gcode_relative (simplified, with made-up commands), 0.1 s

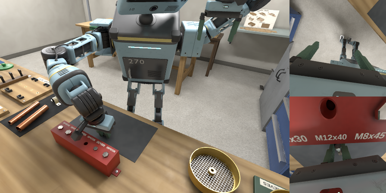R 564 -124 16, -25 6 -97, -23 -97 0, 21. L 323 287 352, 0 0 -100, 0 -100 0, 110. Base. Camera 968 60 504, -81 -5 -58, -8 100 2

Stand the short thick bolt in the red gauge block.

T1 G91 G1 X3.2 Y-0.6 Z10.1 A-1.7 B-2.3 C-0.6 S0.0
